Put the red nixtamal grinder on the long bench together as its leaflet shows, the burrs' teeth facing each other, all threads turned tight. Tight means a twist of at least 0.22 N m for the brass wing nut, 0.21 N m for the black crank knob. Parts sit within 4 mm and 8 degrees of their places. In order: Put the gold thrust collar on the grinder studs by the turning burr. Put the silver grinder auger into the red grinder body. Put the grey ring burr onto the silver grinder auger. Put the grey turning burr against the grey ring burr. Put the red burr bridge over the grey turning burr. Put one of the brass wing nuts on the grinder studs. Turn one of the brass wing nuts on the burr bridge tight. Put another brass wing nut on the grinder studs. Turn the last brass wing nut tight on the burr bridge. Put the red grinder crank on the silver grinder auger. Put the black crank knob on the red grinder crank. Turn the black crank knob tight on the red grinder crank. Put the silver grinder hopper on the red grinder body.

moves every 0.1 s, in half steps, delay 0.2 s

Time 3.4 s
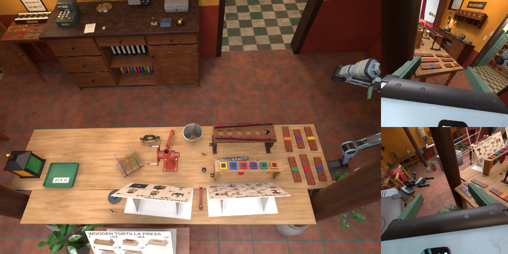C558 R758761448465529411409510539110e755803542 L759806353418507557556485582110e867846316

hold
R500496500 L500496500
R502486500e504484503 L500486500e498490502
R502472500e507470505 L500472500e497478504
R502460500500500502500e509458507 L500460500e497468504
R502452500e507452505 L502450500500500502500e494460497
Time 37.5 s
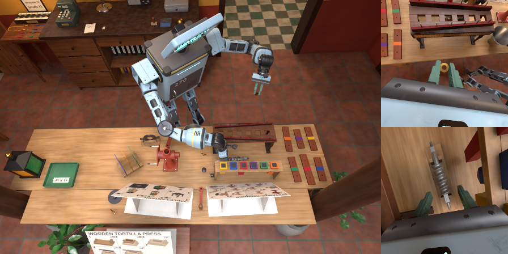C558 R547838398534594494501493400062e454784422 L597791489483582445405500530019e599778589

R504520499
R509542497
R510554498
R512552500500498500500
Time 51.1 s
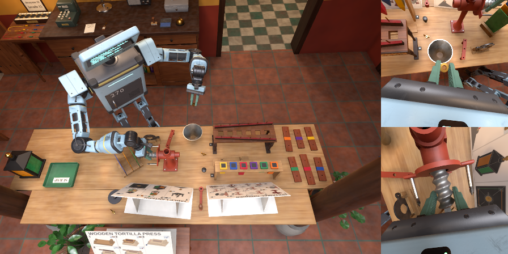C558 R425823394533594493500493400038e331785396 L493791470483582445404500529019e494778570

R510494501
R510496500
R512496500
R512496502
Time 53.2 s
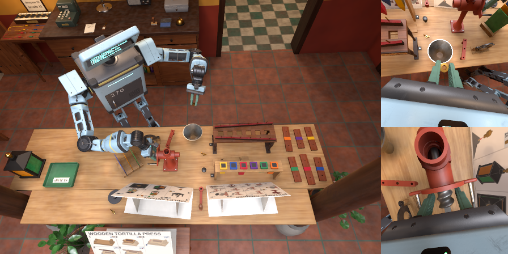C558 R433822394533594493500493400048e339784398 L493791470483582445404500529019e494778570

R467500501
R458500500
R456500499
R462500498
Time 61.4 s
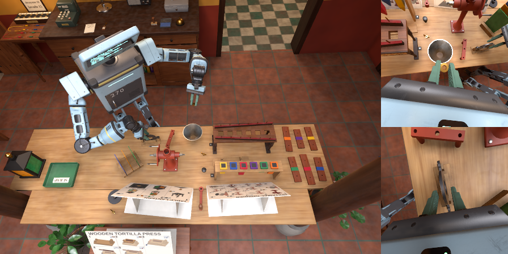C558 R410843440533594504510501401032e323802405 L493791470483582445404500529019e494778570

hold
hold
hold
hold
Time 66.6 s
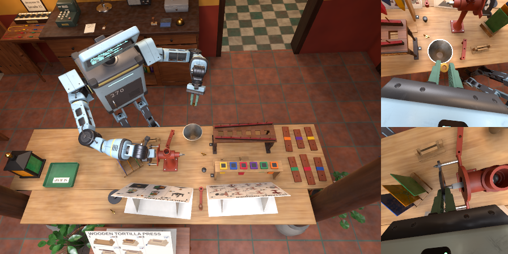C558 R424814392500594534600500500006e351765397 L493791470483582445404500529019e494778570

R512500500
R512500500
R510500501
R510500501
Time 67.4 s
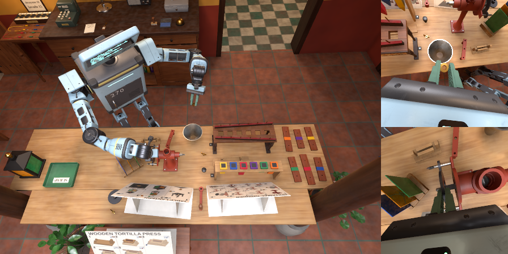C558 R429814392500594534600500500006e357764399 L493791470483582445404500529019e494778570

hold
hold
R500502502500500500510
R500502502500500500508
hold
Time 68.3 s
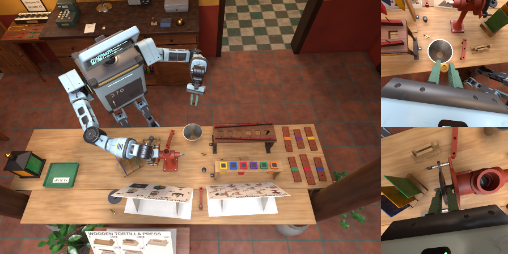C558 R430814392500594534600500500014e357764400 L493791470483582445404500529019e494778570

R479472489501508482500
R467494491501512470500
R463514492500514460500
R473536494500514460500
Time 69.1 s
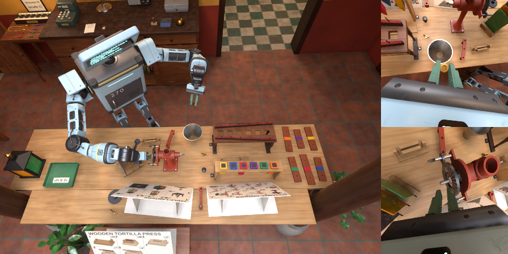C558 R423817388537587532593465487014e330773392 L492791470483582445404500529019e494778570

R520510499
R522502499
R524500500
R520500501
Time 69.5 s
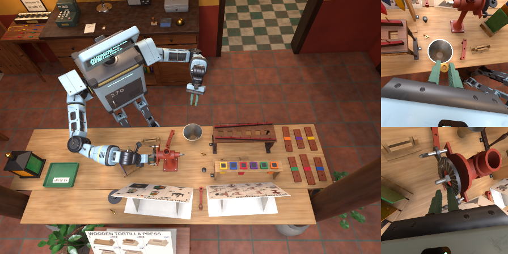C558 R427821387542585531591461485014e330777393 L493791470483582445404500529019e494778570

hold
hold
hold
hold
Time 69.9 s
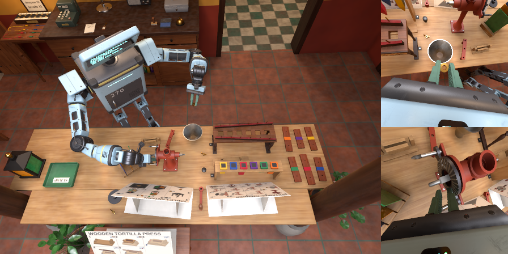C558 R430821387542585531591461485014e334777394 L493791470483582445404500529019e494778570

R504500501
R508500499
R510500500
R510502500
R500500500
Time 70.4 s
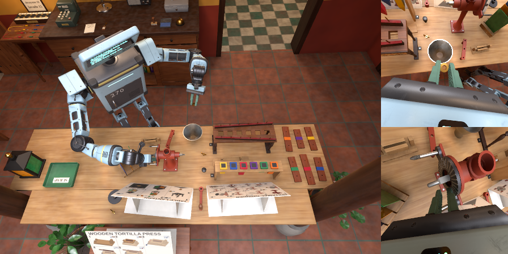C558 R431821387542585531591461485013e335777394 L493791470483582445404500529019e494778570

hold
hold
hold
hold
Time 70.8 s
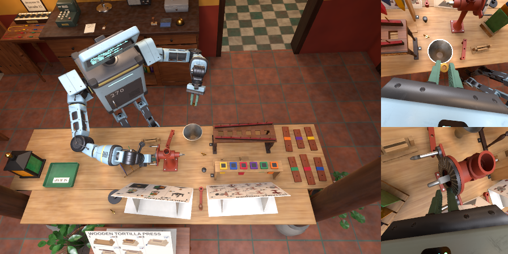C558 R430821387542585531591461485013e334777394 L493791470483582445404500529019e494778570

hold
R487486494
R470470485500502498508
R454456473502510498500
R443456465506522499513
R439476461510538500500
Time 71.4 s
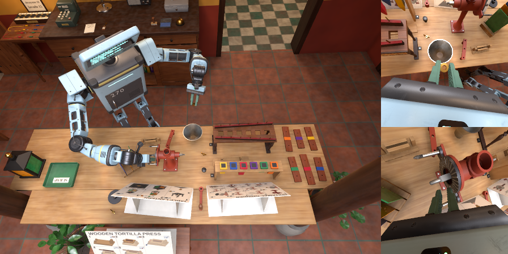C558 R428818386543585531591460485014e331776393 L493791470483582445404500529019e494778570

R439500461514550498520
R441516463516554498500
R441518463517556496505
R443522463515556496500
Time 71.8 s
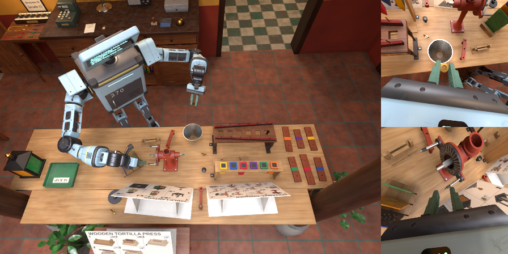C558 R415812378551583525583461459033e316775392 L493791470483582445404500529019e494778570

R443522463514556498504
R441522463516554498500
R441522463517554496504
R441524463515556496500
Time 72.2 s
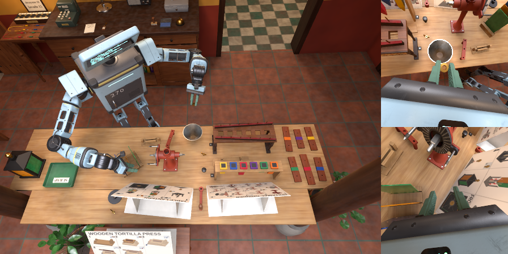C558 R402817370560580510557467425042e299776394 L493791470483582445404500529019e494778570

R439522462514556498504
R439522462514556498500
R439522461514556498504
R437524462516556498500
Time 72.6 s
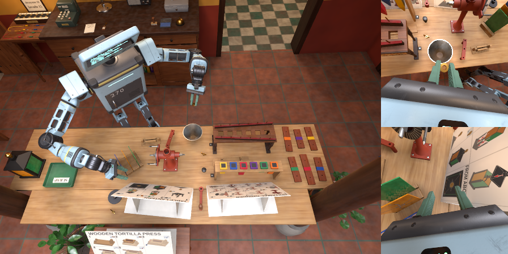C558 R389822362562578494521476405050e285775399 L493791470483582445404500529019e494778570

R437524462516556498500
R437524462514554498500
R437524462514554498500
R437524464515554496500e476486511
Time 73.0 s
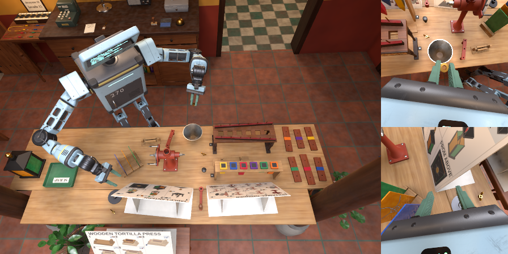C558 R376826354557579478480487403054e277773402 L493791470483582445404500529019e494778570

R441526465514552498500
R458540469510540500500
R479552477506526499500
R494548487504514499500
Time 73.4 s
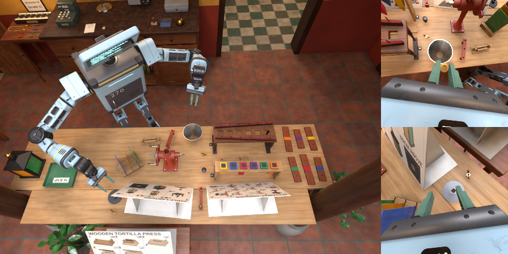C558 R362832346548581465444498417054e272771405 L493791470483582445404500529019e494778570

R503532492
R503520496
R502510498
hold
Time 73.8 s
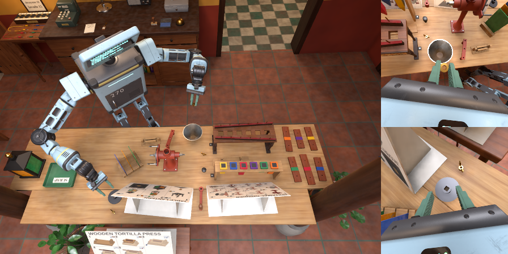C558 R360841343544582462434501425054e274775405 L493791470483582445404500529019e494778570

hold
hold
R505520495
R510538489500500502500
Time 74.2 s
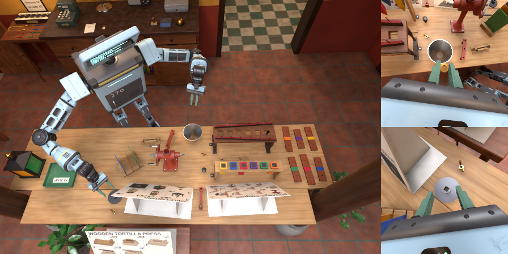C558 R360842342544582462434501425054e274776405 L493791470483582445404500529019e494778570

R512548488
R512546488498502502500
R509542491
R509534493
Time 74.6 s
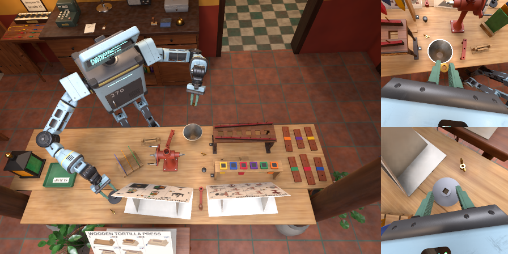C558 R362850340543582462434500425054e278780404 L493791470483582445404500529019e494778570

R507528493
R507526495
R503516496
hold
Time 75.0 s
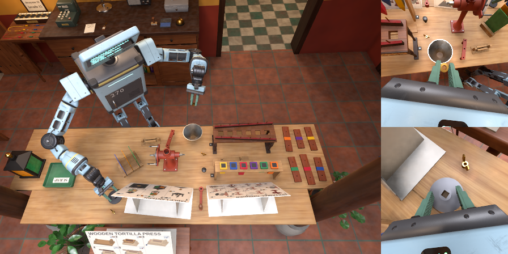C558 R364858339542582461433499425054e283784403 L493791470483582445404500529019e494778570

hold
R500500500500500500460
R500500500500500500460
R500500500500500500460
R500500500500500500460
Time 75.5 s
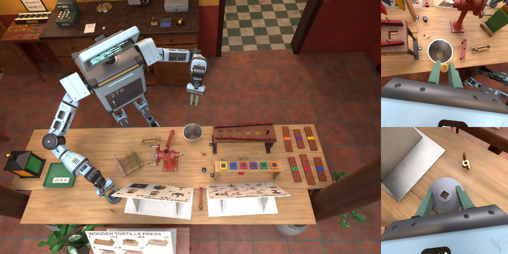C558 R364859338542582461433499425047e284786403 L493791470483582445404500529019e494778570

hold
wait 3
R500476500
R500450502502500498500
R499420504504502499500
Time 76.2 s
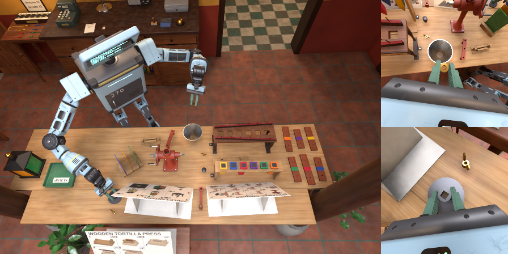C558 R364859338542582461433499426030e284786403 L493791470483582445404500529019e494778570

R495406518506506499500
R492404541514516498500e468450499
R488412565524524500500
R488422581532530501500
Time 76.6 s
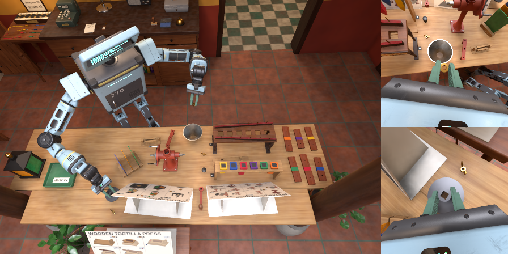C558 R363845340542583463432502427030e279779403 L493791470483582445404500529019e494778570

R487430587536534501500
R491432588538538500500
R495436588540540500500
R500444583542540500500
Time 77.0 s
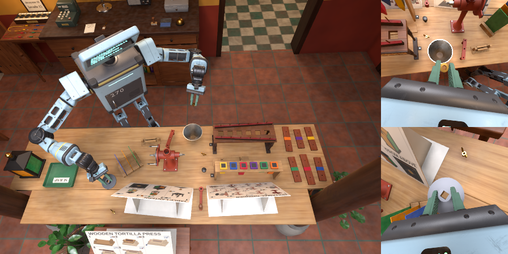C558 R361828356535590473418516445030e273770404 L493791470483582445404500529019e494778570

R505452576542540500500
R510460570542542500500
R516464565542542500500
R519470560544542501500
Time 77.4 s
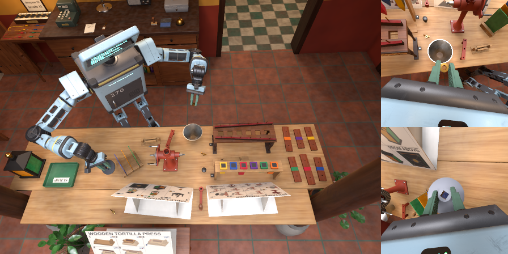C558 R361816373530595492406528478030e272767404 L493791470483582445404500529019e494778570

R522472556544542501500
R526478553542542500500
R529480547542540500500e513504492
R530480543542540500500e513502492
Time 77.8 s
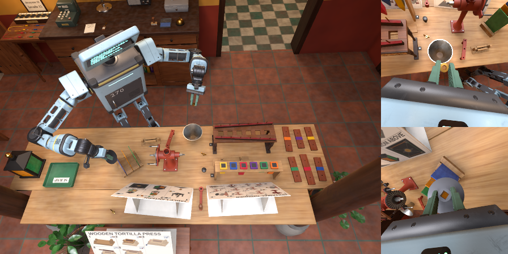C558 R365809386530594513406528517030e275768402 L493791470483582445404500529019e494778570

R533482539542540500500
R535486538540540500500
R538488532540542500500
R538490528542540500500
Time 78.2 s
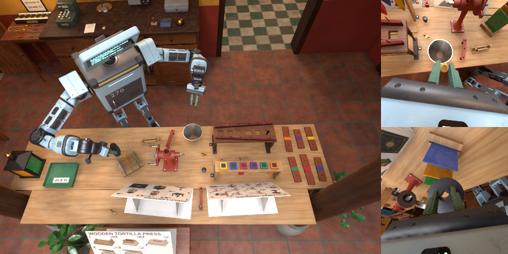C558 R371805396537588531416517552030e278769400 L493791470483582445404500529019e494778570

R541492524542540500500
R546494519540540500500
R548496515541540498500
R551498508543542498500
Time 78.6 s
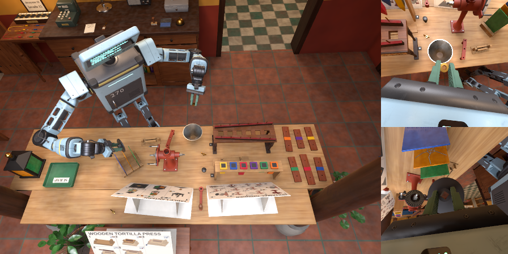C558 R380804402548576543436496577030e280772400 L493791470483582445404500529019e494778570

R556502502542542500500
R561506495540540500500
R565510484540540500500
R571512474540540500500
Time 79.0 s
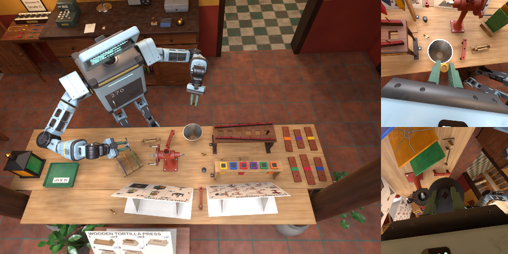C558 R391804404562562548462471588030e284777400 L493791470483582445404500529019e494778570

R573516469541540498500
R567528470535534499500
R554540476526528500500
R533548485514516498500
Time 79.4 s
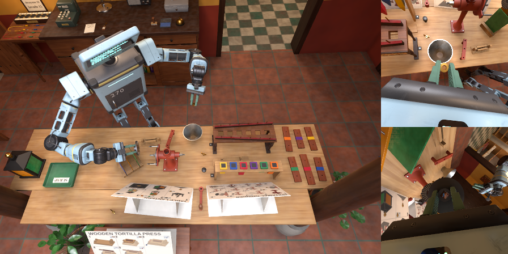C558 R406807399576548544488444582030e291784399 L493791470483582445404500529019e494778570

R517554494506506499500
R512544500
R514526500
R510510500
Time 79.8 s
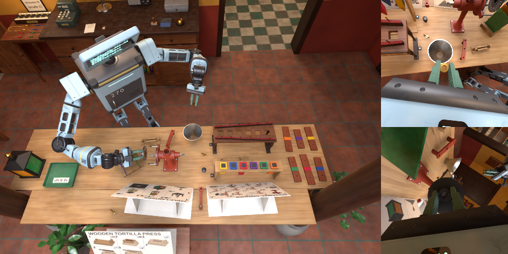C558 R414817395582542539498433575030e297790401 L493791470483582445404500529019e494778570

R504504501
hold
hold
R500498500
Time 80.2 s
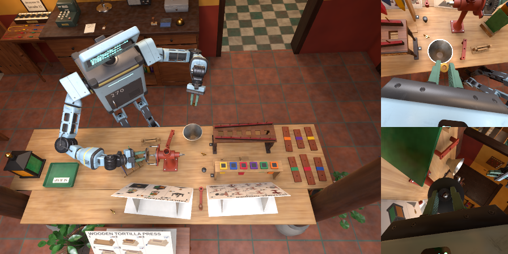C558 R417821395582542539499433575030e300792401 L493791470483582445404500529019e494778570

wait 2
R504500499498502498500
R508500499
R510500501
R510498500498500500500
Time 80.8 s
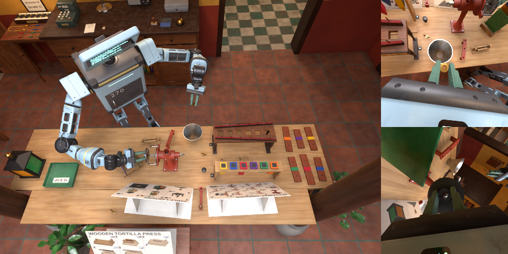C558 R417821395582542538499434575030e300793401 L493791470483582445404500529019e494778570

R510498500
R510498500
R512498500
R512498500500500498500
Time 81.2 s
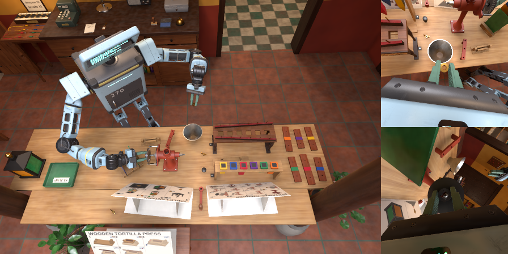C558 R419821395582543538499435576030e302793401 L493791470483582445404500529019e494778570

R510498500
R510498500
R510498500
R510498501
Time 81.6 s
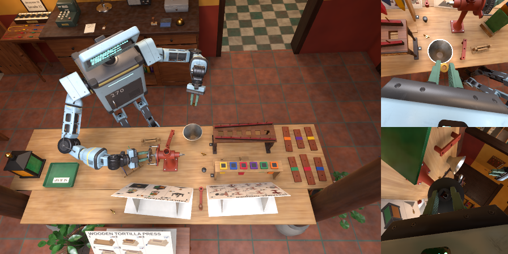C558 R422822395582542538499435576030e304793401 L493791470483582445404500529019e494778570

R510498501
R510498500
R510498500
R510498500
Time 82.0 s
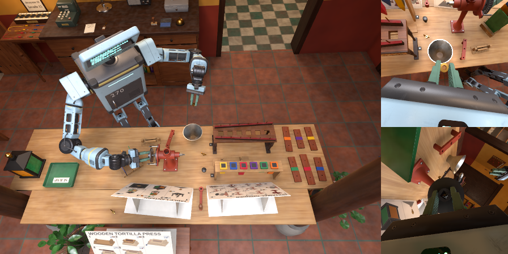C558 R424821395582542538499435576030e306793400 L493791470483582445404500529019e494778570

R512498502
R512498502
R510498500
R510498500
